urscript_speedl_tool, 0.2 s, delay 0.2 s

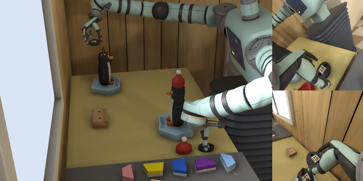R -199 574 1627, 32 77 -55, -86 0 -50, 30, tips 13 10 105, 12 68 106, 6 37 53. L 224 776 1125, 17 98 -3, -17 0 -99, 46, tips 13 1 104, 13 -79 105, 5 -36 62. Base. Camera 805, -1 45 89, 100 2 0

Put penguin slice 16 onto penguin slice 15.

speedl(in_tool([0.009, -0.076, 0.037, -0.09, -0.01, 0.13]), a=5) # right
rq_move(209) # right
set_thumb([0.000, 0.000, 0.000]) # right
set_index([0.000, 0.000, 0.000]) # right
set_middle([0.000, 0.000, 0.000]) # right
speedl(in_tool([0.001, 0.004, -0.001, 0.00, 0.00, 0.00]), a=5) # left
rq_move(109) # left
set_thumb([0.000, 0.000, 0.000]) # left
set_index([0.000, 0.000, 0.000]) # left
set_middle([0.000, 0.000, 0.000]) # left
set_base([0.000, 0.000, 0.00])
